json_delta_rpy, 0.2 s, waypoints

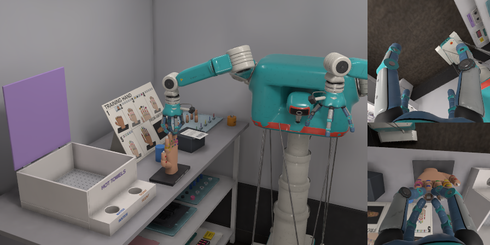R 368 -477 193, 2 0 -100, 67 -74 1, 20, tips 0 -17 123, 16 0 123, 0 17 123, -18 0 123. L 489 147 350, 0 0 -100, 0 -100 0, 126, tips 0 73 123, 73 0 123, 0 -73 123, -73 0 123. Base. Camera 2021 205 921, -87 -33 -36, -36 93 0

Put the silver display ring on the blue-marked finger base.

{"right": {"position": {"x": -0.4, "y": 0.6, "z": -5.2}, "grip": 0.13, "thumb": {"thumb_x": 0.0, "thumb_y": 0.7, "thumb_z": -0.6}, "index": {"index_x": -2.1, "index_y": -1.0, "index_z": -0.7}, "middle": {"middle_x": 0.0, "middle_y": -2.8, "middle_z": -0.8}, "ring": {"ring_x": 2.3, "ring_y": 0.0, "ring_z": -0.9}}, "left": {"position": {"x": -0.1, "y": 0.0, "z": 0.1}}, "base": {"forward": 0.1, "left": 0.0, "turn_left": 0.0}}
